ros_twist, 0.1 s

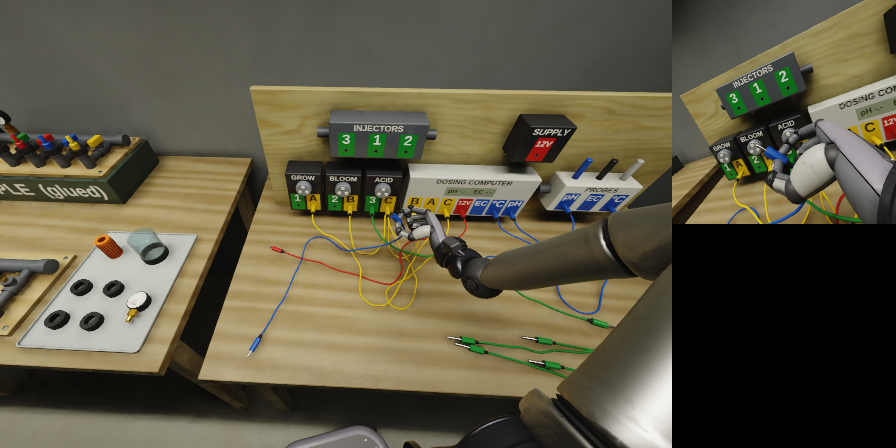R 492 -228 171, 55 80 -25, 83 -54 12, 2, tips 16 28 90, 16 47 92, 6 38 52, -8 37 46. Base. Head -12 48. Camera 128 -19 603, 66 -14 -74, -21 -98 0

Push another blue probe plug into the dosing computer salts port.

twist: {linear: {x: 0.004, y: -0.163, z: -0.021}, angular: {x: 0.01, y: 0.02, z: -1.00}}
gripper: {position: 0.000}
thumb: {thumb_x: 0.000, thumb_y: 0.000, thumb_z: 0.000}
index: {index_x: 0.000, index_y: 0.000, index_z: 0.000}
middle: {middle_x: 0.000, middle_y: 0.000, middle_z: 0.000}
ring: {ring_x: 0.000, ring_y: 0.000, ring_z: 0.000}
cmd_vel: {linear: {x: 0.000, y: 0.000}, angular: {z: 0.00}}
head: {pan: 0.00, tilt: 0.00}
